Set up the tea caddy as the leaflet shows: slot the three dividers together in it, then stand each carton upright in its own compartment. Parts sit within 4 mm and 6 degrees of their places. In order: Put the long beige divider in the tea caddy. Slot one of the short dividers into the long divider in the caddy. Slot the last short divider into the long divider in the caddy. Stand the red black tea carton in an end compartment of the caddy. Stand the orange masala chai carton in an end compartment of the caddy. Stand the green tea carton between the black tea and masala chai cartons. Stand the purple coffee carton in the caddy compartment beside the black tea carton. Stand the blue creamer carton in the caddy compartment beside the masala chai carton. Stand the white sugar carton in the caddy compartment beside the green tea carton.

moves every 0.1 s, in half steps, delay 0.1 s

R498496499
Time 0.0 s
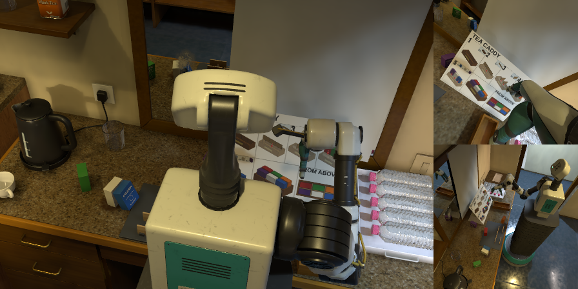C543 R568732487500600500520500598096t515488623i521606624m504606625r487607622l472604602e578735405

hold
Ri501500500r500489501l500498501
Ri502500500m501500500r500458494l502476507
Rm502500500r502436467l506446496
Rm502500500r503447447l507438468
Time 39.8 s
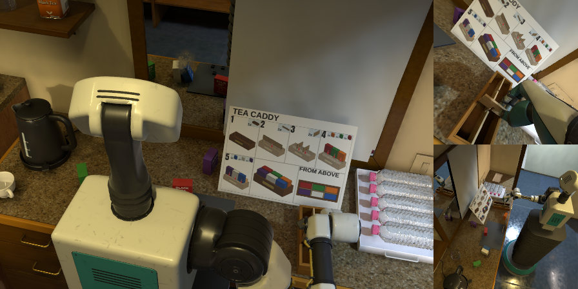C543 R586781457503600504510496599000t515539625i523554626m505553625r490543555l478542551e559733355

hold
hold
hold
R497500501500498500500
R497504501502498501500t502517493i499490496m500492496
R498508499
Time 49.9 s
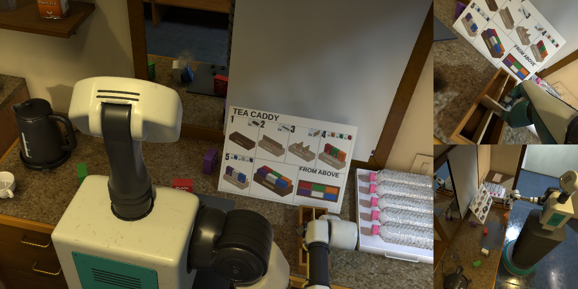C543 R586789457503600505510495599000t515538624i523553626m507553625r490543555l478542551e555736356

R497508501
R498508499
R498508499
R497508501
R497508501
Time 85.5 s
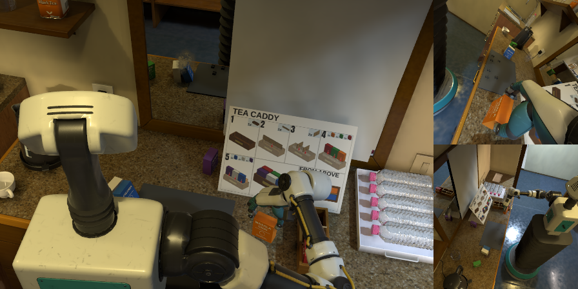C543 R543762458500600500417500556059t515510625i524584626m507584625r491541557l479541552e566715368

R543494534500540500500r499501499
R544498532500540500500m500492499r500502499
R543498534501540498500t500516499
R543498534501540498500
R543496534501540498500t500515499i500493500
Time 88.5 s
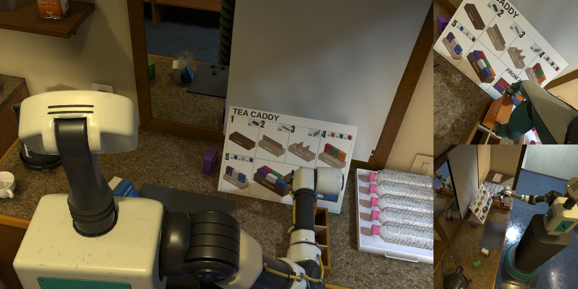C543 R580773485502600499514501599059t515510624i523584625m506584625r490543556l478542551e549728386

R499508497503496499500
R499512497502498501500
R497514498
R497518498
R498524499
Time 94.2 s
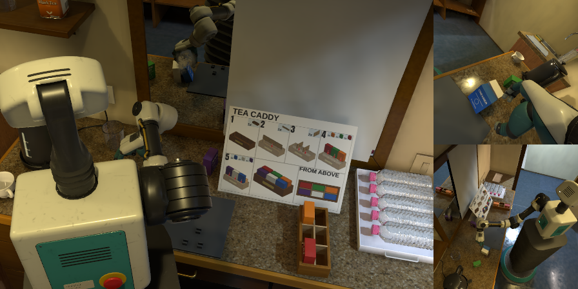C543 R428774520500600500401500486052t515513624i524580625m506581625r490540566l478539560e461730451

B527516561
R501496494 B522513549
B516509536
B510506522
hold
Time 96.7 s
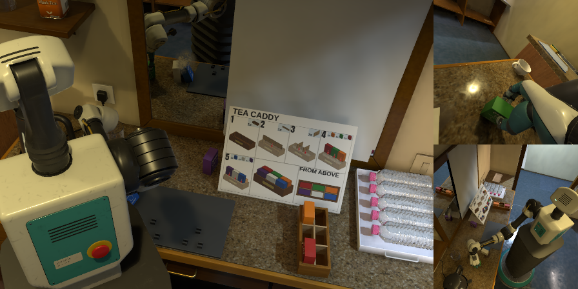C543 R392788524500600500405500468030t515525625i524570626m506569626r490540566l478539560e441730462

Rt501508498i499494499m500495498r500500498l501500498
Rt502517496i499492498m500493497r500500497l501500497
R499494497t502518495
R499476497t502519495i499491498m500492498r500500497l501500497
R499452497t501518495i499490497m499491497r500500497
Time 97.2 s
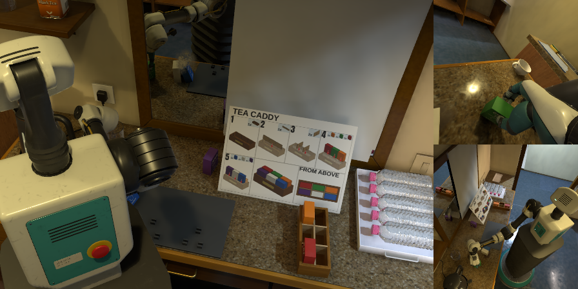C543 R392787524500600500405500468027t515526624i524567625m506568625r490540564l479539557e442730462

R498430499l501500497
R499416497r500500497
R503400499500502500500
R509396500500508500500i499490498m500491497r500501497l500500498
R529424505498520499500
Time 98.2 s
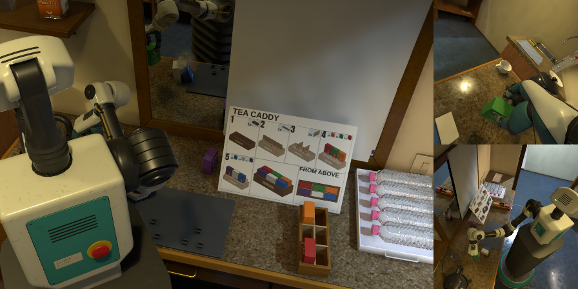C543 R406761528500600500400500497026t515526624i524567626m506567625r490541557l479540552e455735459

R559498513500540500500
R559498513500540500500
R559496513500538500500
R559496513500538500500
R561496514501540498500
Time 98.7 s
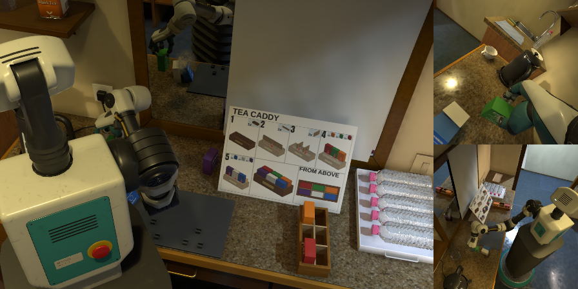C543 R421761532500600500405500531026t515526624i524567626m506567625r490542556l478541551e470739456

R561498514501540498500
R559498513500538500500
R559498513500538500500
R559496513501538498500
R559496513501538498500
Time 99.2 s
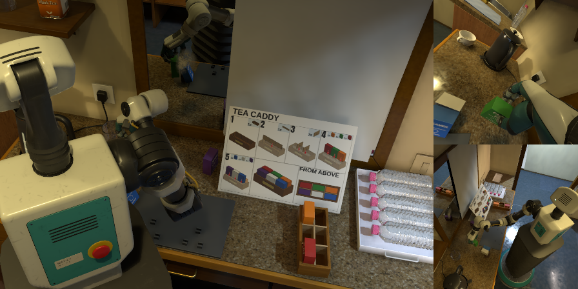C543 R437761536500600499421500562026t515526624i524567626m506567625r490542556l478541551e485738452

R559496513500540500500
R559498513502540501500
R557496514503536499500
R551498511501534498500
R541498509500528500500
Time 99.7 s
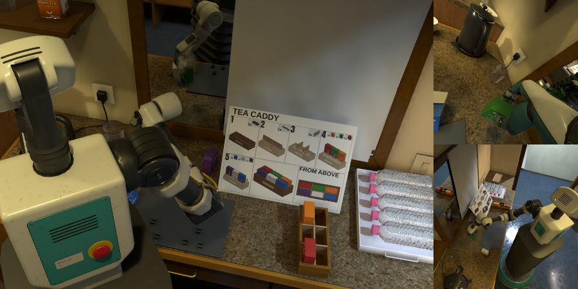C543 R452761539500600500446500584026t515526624i524567626m506567625r490542556l478541551e497736449

R528498507500520500500
R515496502
R504496500501504498500
hold
hold
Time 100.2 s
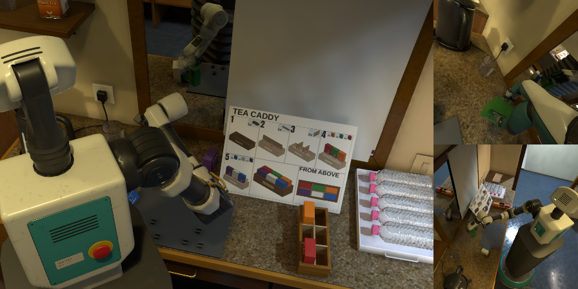C543 R458761541500600501457499590026t515526624i524567626m506567625r490542556l478541551e500735449

hold
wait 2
R497498498t503517495i498490497r500501499l500501500
hold
hold
R499498497
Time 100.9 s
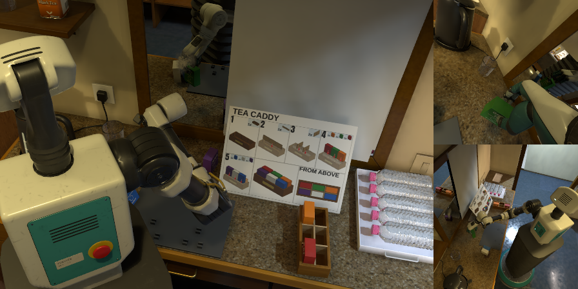C543 R458761541500600501457499590026t516525624i523567625m506566625r490543556l478542551e499735449

hold
hold
B500501497
Rt501518495m500493498 B501503489
B503506476
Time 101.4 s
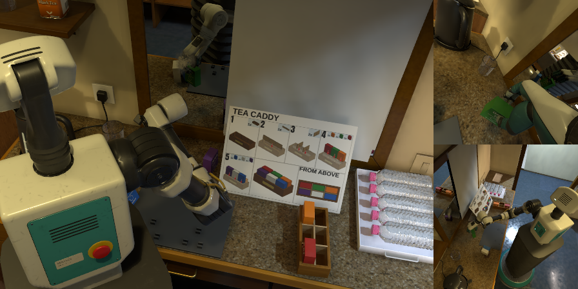C543 R459761540500600501458500591026t516525624i523567625m506566625r490543556l478542551e500735448

B505510463
B506513452
B507515443
B508518433
B509519427
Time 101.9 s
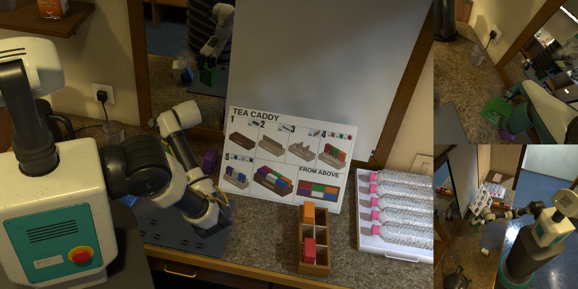C543 R477761532500600501475499597026t515525624i523567625m506567625r490543556l478542551e500735434

B510520422
B510520421
B510521420
B510520423
B509519427
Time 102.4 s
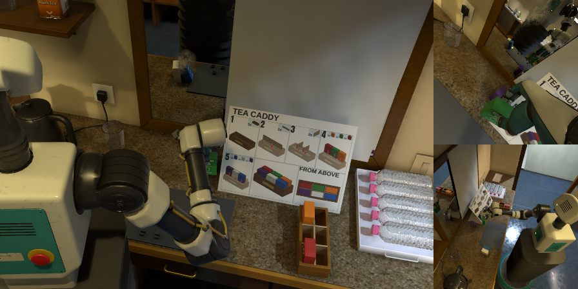C543 R503761514500600501504499600026t515525624i523567625m506567625r490543556l478542551e497735413

B508517434
B507516443
B506513453
B504509465
B503506477
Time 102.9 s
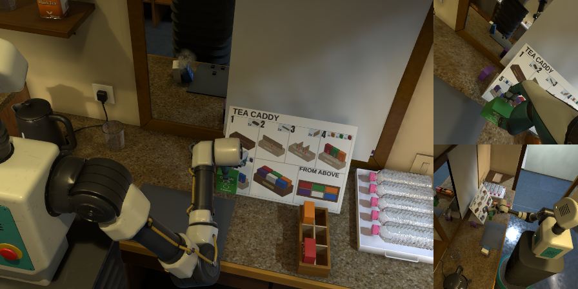C543 R516761497501600500523499597026t515525624i523567625m506567625r490543556l478542551e491735399

B501503490
hold
R497496501t500518495
hold
hold
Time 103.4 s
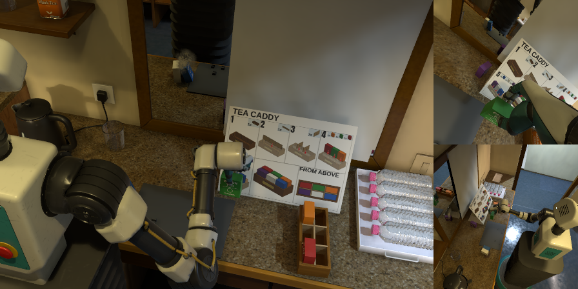C543 R517761496500600500525499597026t514525624i523567625m506567625r490543556l478542551e490735398

R510496494500510500500
R526496487500520500500
R542496478500528500500
R549496475501534498500
R554498473501538498500
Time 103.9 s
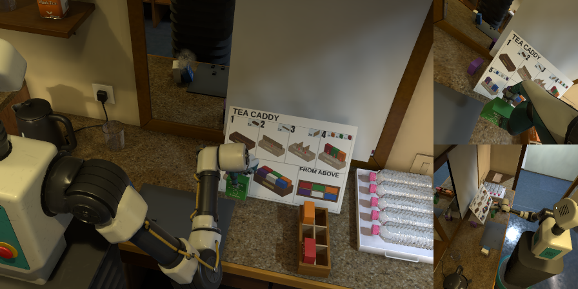C543 R525761492500600501542499591026t514526624i523567625m506567625r490543556l478542551e494733395

R554498473500540500500
R555496472498540499500t503517496m499491497
R555496472498540499500
R554496473501538498500
R554496473501538498500
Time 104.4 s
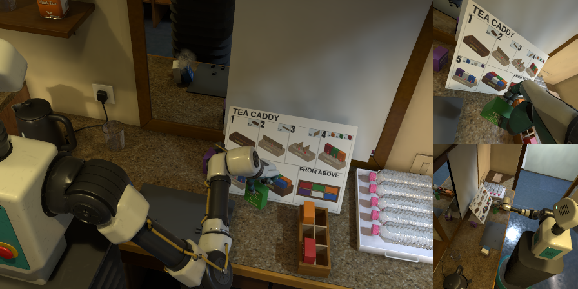C543 R540761485501600500571499571026t515525624i523566625m506566625r490543556l478542551e499729392

R554496473499540497500
R554496473500540500500
R554496473500540500500
R557496473498538499500t501518495i500491497m500493497
R554496473499538497500
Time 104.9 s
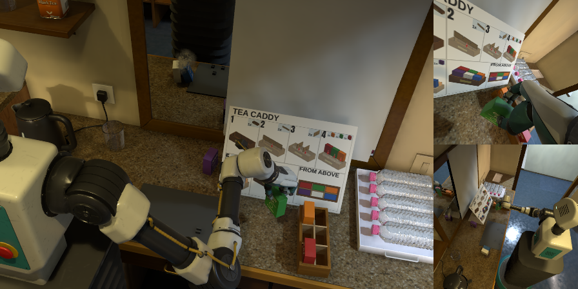C543 R554761478501600500591499542026t515525624i523566625m506566625r490543556l478542551e503726392

R554496473501538498500
R554496473501540498500
R555496472500540500500
R554496473500540500500
R554502473499538497500
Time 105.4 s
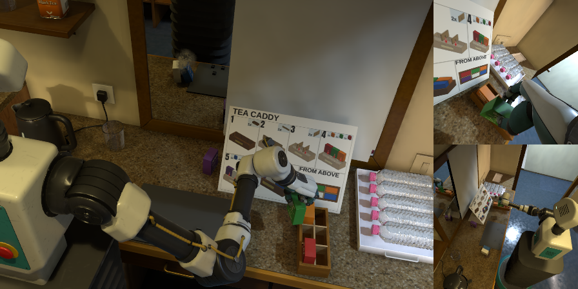C543 R569761471501600500600499509026t515525624i524566625m506567625r490543556l478542551e506723397

R548524477499534497500
R537548480500528500500
R521556487500518500500
R508548493
R501526498
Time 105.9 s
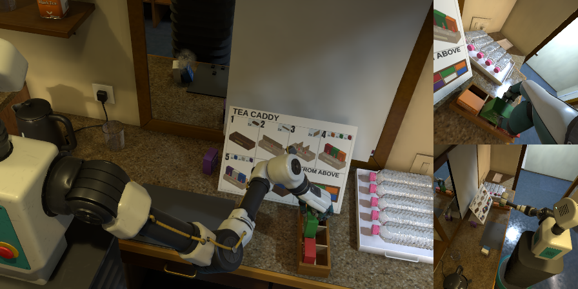C543 R578771467501600500599499488026t515525624i524566625m506567625r490543556l478542551e503725404

R497508501
hold
hold
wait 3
R499494497
hold
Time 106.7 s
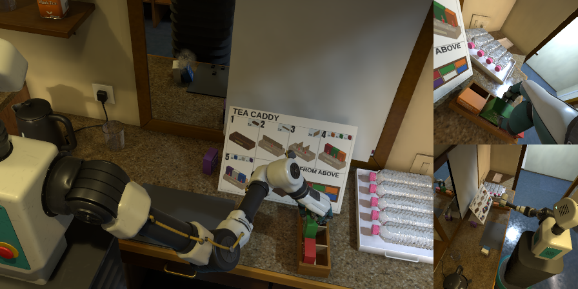C543 R578773467502600500599498488026t515525624i524566625m506567625r490543556l478542551e502725405

hold
hold
R498498499500504500500
R498502499499506502500
R497504501
R498508499497502501500
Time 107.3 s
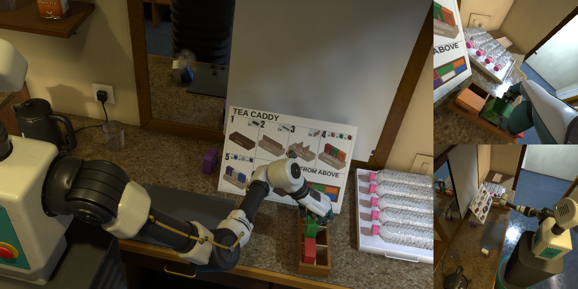C543 R578773467501600500599499486026t515525624i524566625m506567625r490543556l478542551e502725406

R498514499
R497522498
R497528498
R498532499
R497534501
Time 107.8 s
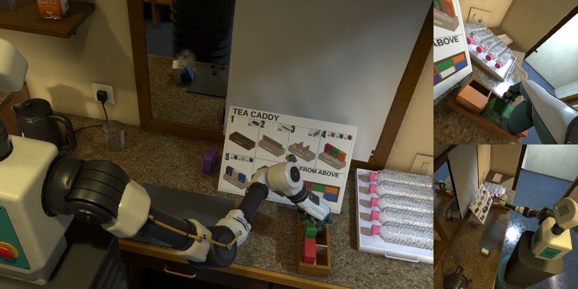C543 R578779467501600498599499485026t515525624i524566625m506567625r490543556l478542551e500727409

R497532501
R498518499
R498502499
Rt503518495i498491498m500492497
hold
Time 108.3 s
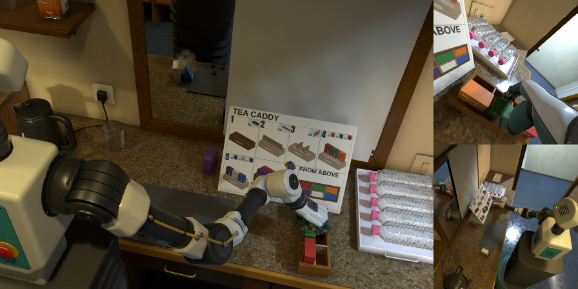C543 R578785467501600498599499485026t515525624i524566625m506567625r490543556l478542551e498728411

hold
Rt501509498i500495499m500496499
R498494499t499500500i501500500m499500500
Rt499498500i501502500m500502500
R498490499t499496500i500504500m500504500
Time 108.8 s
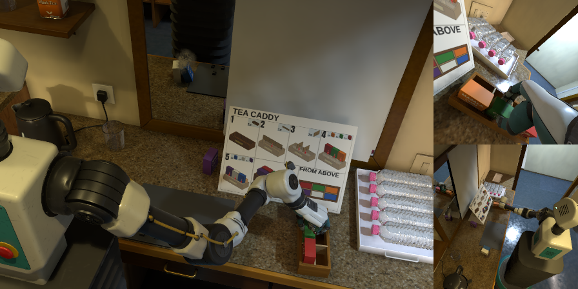C543 R578785467501600498599499485029t515524624i524567625m506567625r490543556l478542551e499728411

R498470499t500493500i500508500m500509500r500499502l500499501
R495448501t500499500i499502500m500503500r500498503l500500503
R474440513500492500500t500495500i500507500m500507500r500498506l501498505
R446448529498482499500t500496500i500505500m500505500r500499504l501499503
R421466545498472496500t500494500i500507500m500506500l501497504
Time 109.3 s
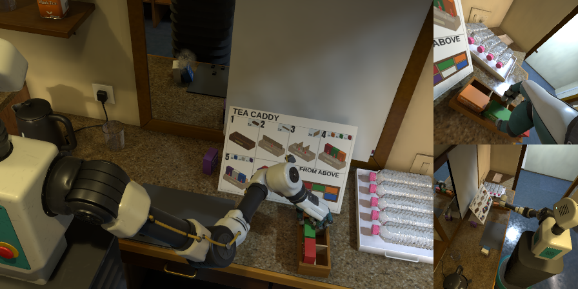C543 R575776469501600498599499489042t515518624i524575626m506575625r490540560l478540555e500728407

R407486555498464496500m500504500r500500502l501499504
R402496559498462496500t500496500i500504500m500504500
R402498559498462496500t500495500i500505500m500504500r500500502
R401498561496462495500m500504500r500500502l500500501
R402498559495462497500t500495500i500505500m500504500r500500502
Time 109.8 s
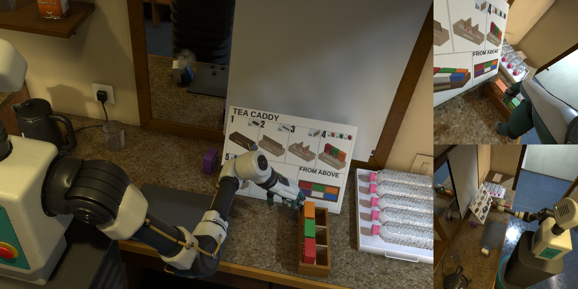C543 R552773483506600497598495520057t515511624i524583626m506583625r490540563l479539559e486736408

R401498561495462497500t500496500m500504500r500500502
R402496559497464498500t500495500i500505500m500505500r500500502
R399496560497464498500
R399496560495462497500t500495500i500505500m500505500
R402498559495462497500
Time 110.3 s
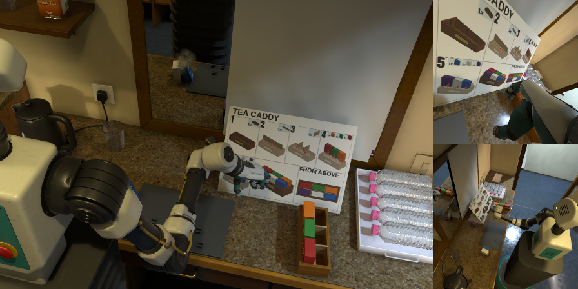C543 R527773498510599495586494551069t515505624i524589626m506589625r490540566l479539559e468742417

R402498559495462497500t500495500i500504500m500505500
R404498560495462497500m500503500
R406498564493462496500t500496500i500504500m500504500
R422496577493464496500m500502500
R439496592494466499500
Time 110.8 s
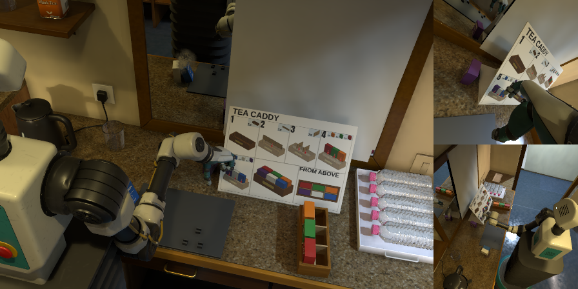C543 R504773514515599493564495577081t515499624i524595626m506595625r490540566l479539559e451741428

R469496602494468499500
R493498606496472500500
R510498604497478498500
R517502595498482499500
R514514565498488499500
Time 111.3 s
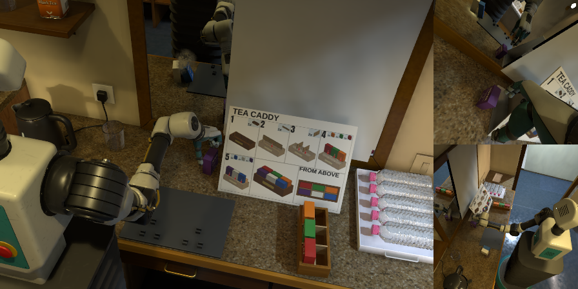C543 R499774541519598492543500590083t515498624i524596626m506595625r490540566l479539559e454726450

R508524534500492500500
R501520510
hold
R499498497
hold
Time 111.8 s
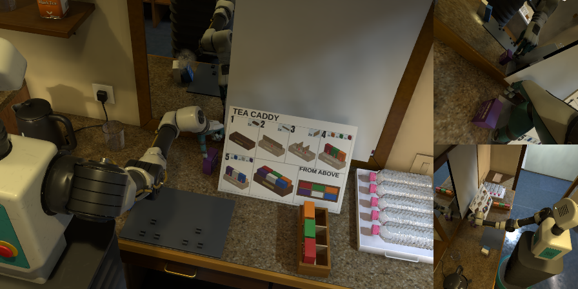C543 R501778548519598492539500592083t515498624i524596626m506595625r490540566l479539559e456722454

hold
R499512497
R498528496
R499536495
R498530496
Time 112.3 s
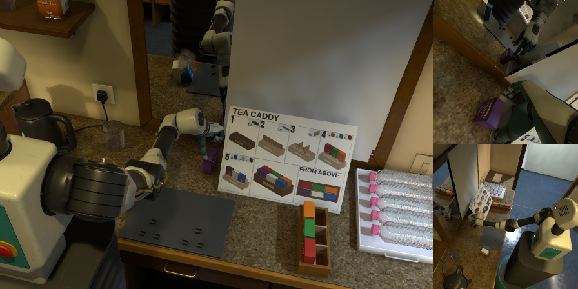C543 R501782548519598492539500592083t515498624i524596626m506595625r490540566l479539559e457721455

R498524499
R497520498t500506500i500495500m500494500
R498512499t500512500i500489500m500488500
R499506497i500489500m500488500
R498498499t500504500i500491500m500495500
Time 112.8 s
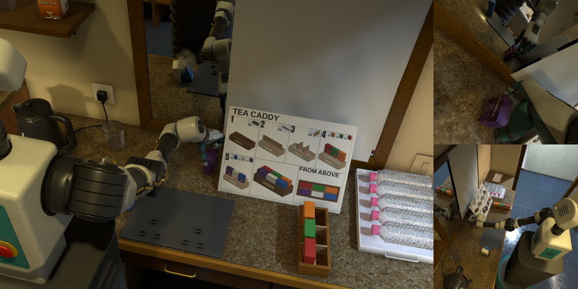C543 R501788547519598492539500592067t515505625i524588626m506587625r490540566l479539559e457719456

Rt500499500
Rt500503500i499500500m500498500
Rt501513500i499498500m500494499r500500498l500501498
Rt502520498i499494499m500491498r500500497l501500497
R498492499t501520498i500492499m500491498
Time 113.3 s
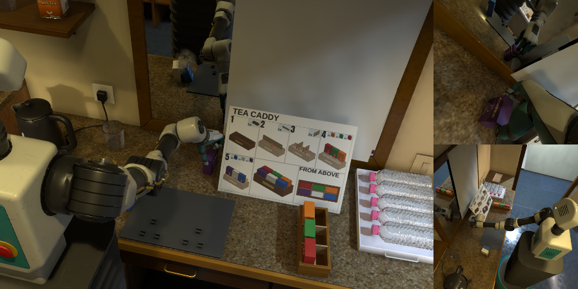C543 R501788547519598492539500592061t515508625i524585626m506584625r490540565l478539559e457719456

R498474499t501519498i500490499m500489498r500500497l501501497
R497450498t500519498m500488498r500500497l501501498
R497428498t500518498l500500498
R498412496t500517498m499489498r500500497l500500498
R496396491i499492500m499490499l500500498
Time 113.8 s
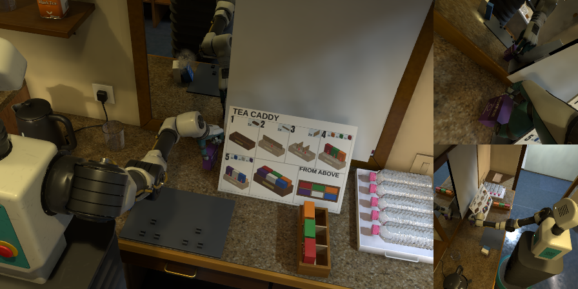C543 R501778547519598492539500592059t515510624i524584625m507584625r490540561l479540555e456722454

R493396480t501516499r500501497l500501498
R487428449498498499500t501516499i499493500m500491499r500501497l500501498
R482466414498494499500t501515499
R486492391498492499500m500492499r500501498
R501496385500490500500l500501499
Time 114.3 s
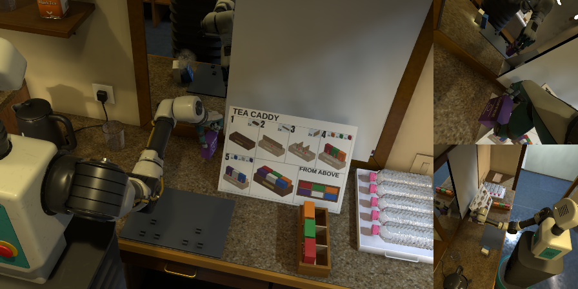C543 R499761535520598493536499593059t515509624i524584625m506583625r490541557l478541552e453733441

R532496396499488502500t500515499r500501499
R562498407499486502500
R586498425497484501500
R598500436497482501500
R602496450500484500500
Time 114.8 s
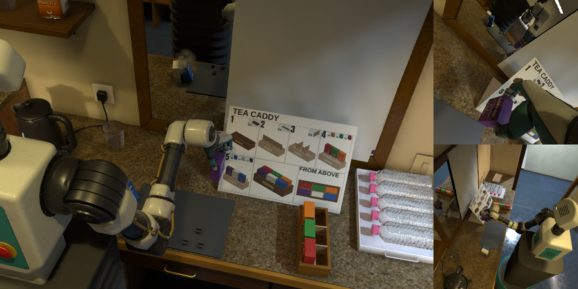C543 R512761512520598495525500597059t515509624i524584625m506583626r490542556l478542551e471740420

R605496454500484500500
R606496455500484500500
R605494456500484500500
R606496455500484500500
R605496456500484500500
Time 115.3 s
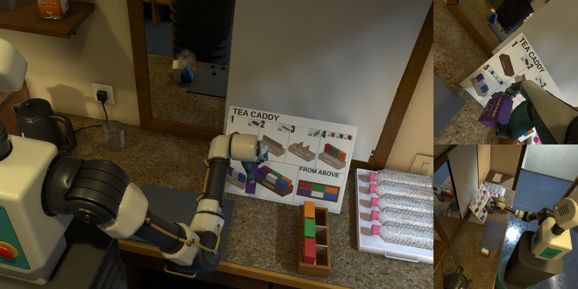C543 R539761500520598498510500599059t515509624i524584625m506583626r490542556l478542551e499728405

R603496457501486498500
R596494460501486498500
R579494467501488498500
R559494476502490501500
R533496487
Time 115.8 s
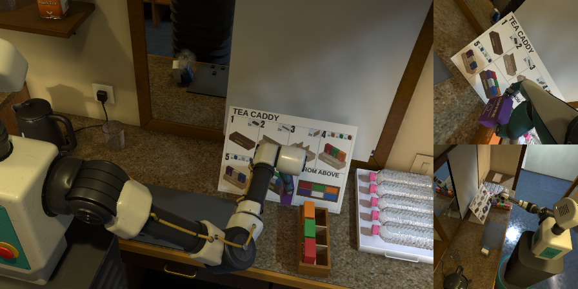C543 R564761491521598500498500600059t515509624i524584625m506583626r490542556l478542551e512715400

R510496494
hold
hold
hold
hold
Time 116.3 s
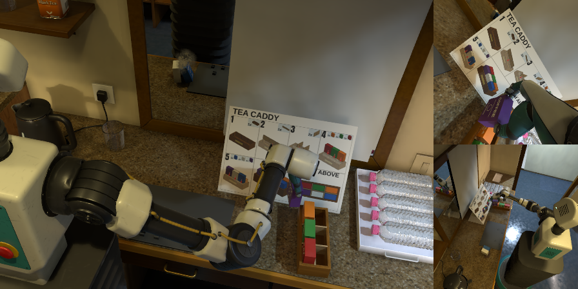C543 R567761490520598501497500600059t515509624i524584625m506583626r490542556l478542551e513715400

hold
hold
R496498500
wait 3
R498496499 B499499497
B493495485
B485489467
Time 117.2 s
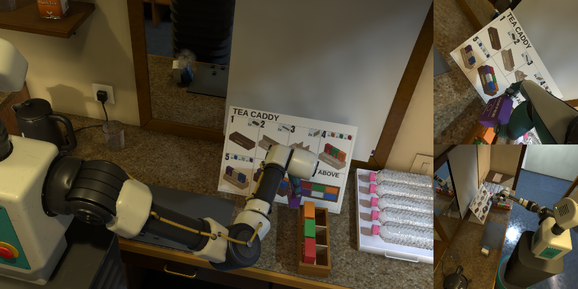C543 R567761489520598501498500600059t515509624i524584625m506583626r490542556l478542551e513715397

B478484454
B475482450
B478484456
B486489470
hold
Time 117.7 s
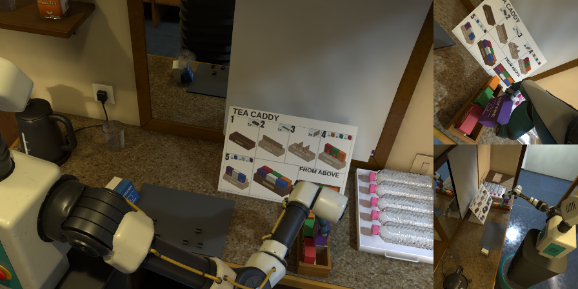C543 R584761447520598498513499599059t515509624i524584625m506583626r490542556l478542551e516715368

hold
hold
R500498500498500499500
hold
hold
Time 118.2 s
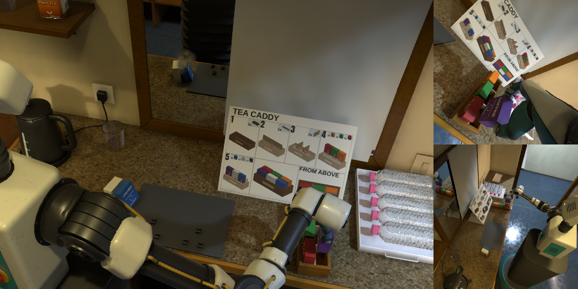C543 R584761448521598497514500599059t515509624i524584625m506583626r490542556l478542551e516715368

hold
hold
hold
hold
R498522503499498497500
